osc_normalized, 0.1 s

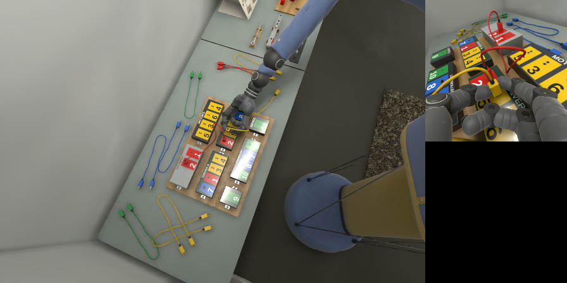R 700 -293 915, 49 67 -56, 65 -71 -28, 0, tips 0 -18 165, 15 10 175, -15 -26 118. Base. Camera 703 134 2005, 6 -32 -95, -100 -4 -5

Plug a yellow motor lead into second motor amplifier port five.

[0.002, 0.002, 0.003, -0.021, -0.060, 0.001, 1.00, 0.000, 0.000, 0.000, 0.000, 0.000, 0.000, 0.000, 0.000, 0.000, 0.000, 0.000, 0.000]
